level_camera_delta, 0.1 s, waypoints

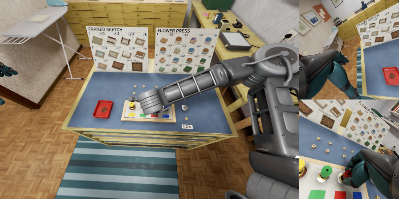R 29 487 274, -1 100 0, 40 1 92, 19, tips 15 29 124, 24 62 125, 6 64 125, -10 42 56. L -412 218 185, 0 100 0, 41 0 -91, 96, tips 15 12 123, 21 -106 124, 4 -106 125, -13 -107 122. Base. Head -24 58. Camera 1430, 0 85 53, 100 0 0

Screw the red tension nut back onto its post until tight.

R500501500499599499485t502521493i498492497m500488495r500500500 L500500500 B500500500 E502500
